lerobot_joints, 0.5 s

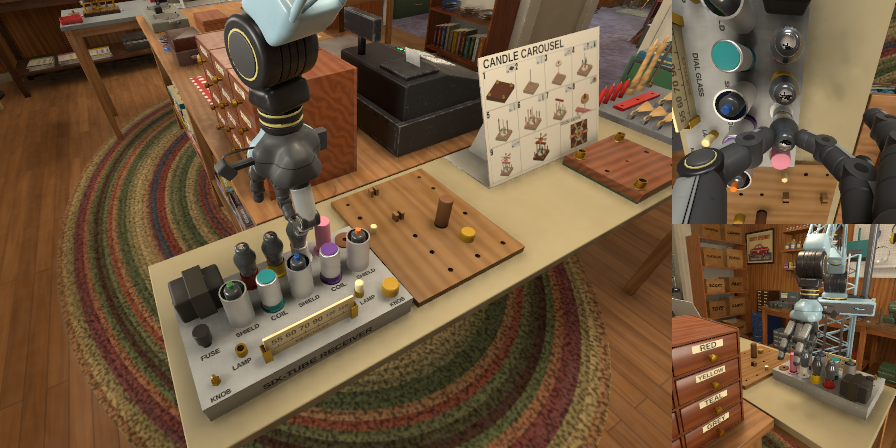R joints 4 36 -4 102 3 40 15, 731 -88 151, 3 -1 -100, 90 -43 4, 20, tips 0 -22 175, 30 94 176, 0 21 177, -30 97 176. Torso joints 506. Camera 398 239 560, 44 -59 -68, -82 -58 -3
{"j1.pos": 4.0, "j2.pos": 36.1, "j3.pos": -4.3, "j4.pos": 102.3, "j5.pos": 3.1, "j6.pos": 39.7, "j7.pos": 15.4, "grip.pos": 13, "thumb_x.pos": 0.0, "thumb_y.pos": -22.0, "thumb_z.pos": 174.6, "index_x.pos": 30.3, "index_y.pos": 94.1, "index_z.pos": 176.0, "middle_x.pos": 0.0, "middle_y.pos": 21.2, "middle_z.pos": 177.0, "ring_x.pos": -30.3, "ring_y.pos": 96.7, "ring_z.pos": 175.9, "t1.pos": 505.6}

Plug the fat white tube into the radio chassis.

{"j1.pos": 3.9, "j2.pos": 36.7, "j3.pos": -4.4, "j4.pos": 102.4, "j5.pos": 3.0, "j6.pos": 39.3, "j7.pos": 15.5, "grip.pos": 3, "thumb_x.pos": 0.0, "thumb_y.pos": 12.5, "thumb_z.pos": 156.9, "index_x.pos": 30.3, "index_y.pos": 94.1, "index_z.pos": 175.9, "middle_x.pos": 0.0, "middle_y.pos": -30.7, "middle_z.pos": 144.0, "ring_x.pos": -30.3, "ring_y.pos": 96.6, "ring_z.pos": 176.0, "t1.pos": 505.5}
